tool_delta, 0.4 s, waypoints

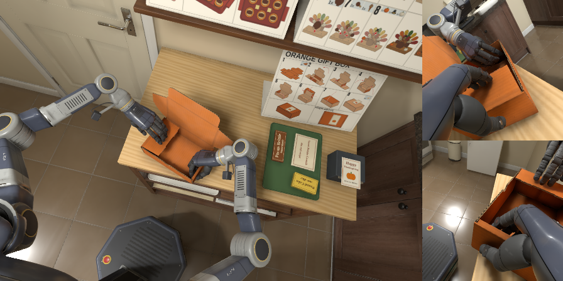R 32 933 208, -21 90 -38, -93 -7 37, 2, tips 23 40 123, 26 59 126, 4 55 124, -12 53 120, -28 52 109. L -155 886 348, 18 96 -21, -84 26 48, 68, tips 14 -23 126, 21 -105 124, 4 -106 125, -12 -107 121, -28 -104 102. Base. Camera 1876, 9 93 35, 100 -9 0

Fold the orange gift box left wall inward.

R497499508501500500498t497528486i494479491m500493497r500498499l500500500 L499500501500500500489t501490499i500500500m499502501r500500500l500500501 B500500500
